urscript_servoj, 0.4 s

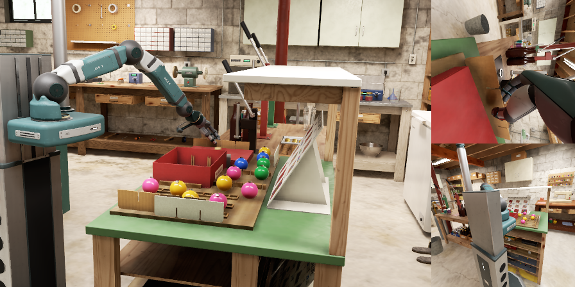R joints -67 61 76 -13 -51, 371 689 905, 60 22 -77, -26 96 7, 26, tips 15 26 124, 21 67 125, 4 67 125. Torso joints 689. Base. Camera 1237 -1128 1308, -42 88 -20, 90 43 3
servoj([-1.1688, 1.0679, 1.3304, -0.2190, -0.8884])
rq_move(186)
set_thumb([0.015, 0.026, 0.124])
set_index([0.021, 0.067, 0.125])
set_middle([0.004, 0.067, 0.125])
set_torso([0.689])
set_base([0.000, 0.000, 0.0000])

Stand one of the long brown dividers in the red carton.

servoj([-1.1692, 1.0773, 1.3252, -0.2226, -0.8882])
rq_move(189)
set_thumb([0.015, 0.029, 0.124])
set_index([0.021, 0.065, 0.125])
set_middle([0.004, 0.065, 0.125])
set_base([0.000, 0.000, 0.0001])
